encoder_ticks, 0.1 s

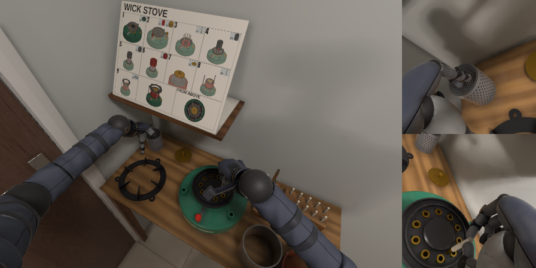R joints 22 17 -48 116 8 -79 30, 465 -3 199, 9 4 -100, 90 42 9, 0, tips 17 35 106, 19 54 108, 6 44 68, -10 41 61, -21 40 55. L joints 37 40 -39 72 42 -50 16, 644 347 132, 0 0 -100, -100 4 0, 94, tips 15 8 124, 24 -102 126, 6 -102 126, -10 -40 66, -22 -39 60. Torso joints 828. Base. Camera 130 14 770, 68 12 -72, 18 -98 0
2297,2242,1498,3368,2140,1148,2394,0,17,35,106,19,54,108,6,44,68,-10,41,61,-21,40,55,2463,2507,1605,2865,2522,1475,2231,94,15,8,124,24,-102,126,6,-102,126,-10,-40,66,-22,-39,60,828,0,0,2048

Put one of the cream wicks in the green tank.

2331,2155,1467,3263,2111,1174,2396,0,18,37,105,19,52,107,6,43,69,-10,41,61,-21,40,55,2463,2507,1606,2865,2523,1475,2231,94,15,8,125,24,-101,126,6,-102,125,-11,-40,66,-21,-39,60,828,0,0,2048
